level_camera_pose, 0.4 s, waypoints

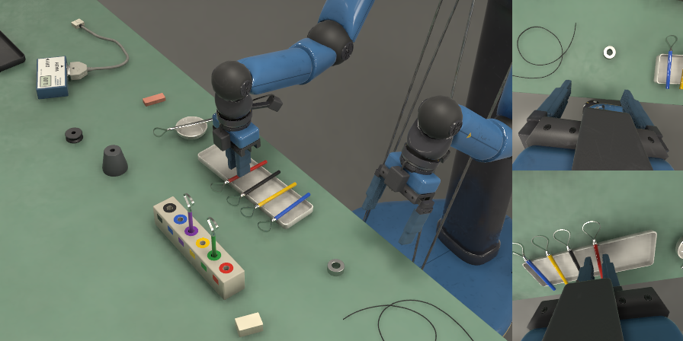R -39 1178 1269, 4 100 3, -61 0 79, 20. L 240 1131 1069, -33 92 -22, -56 0 83, 94. Camera 1227, 0 68 73, 100 0 0
R490795567504600503439500579020 L560783517467592478444500583094

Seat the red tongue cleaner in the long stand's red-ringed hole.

R491801567533591525439500579020
